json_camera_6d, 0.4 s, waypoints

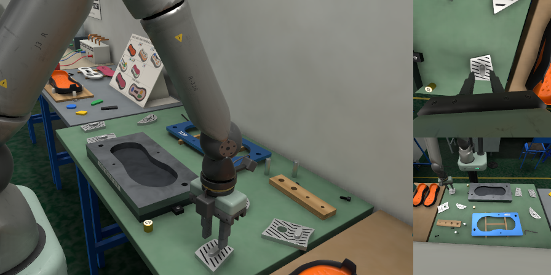R 17 207 711, -4 91 42, 72 31 -61, 34. Base. Camera 538, 4 -91 -42
{"arm": {"position": [0.017, 0.207, 0.711], "rotation": [0.688, -0.277, 0.671, 0.725, 0.313, -0.614], "gripper": 0.034}, "base": [0.000, 0.000, 0.000]}

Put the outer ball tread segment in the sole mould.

{"arm": {"position": [0.016, 0.235, 0.722], "rotation": [0.688, -0.280, 0.670, 0.725, 0.316, -0.612], "gripper": 0.034}, "base": [0.000, 0.000, 0.000]}
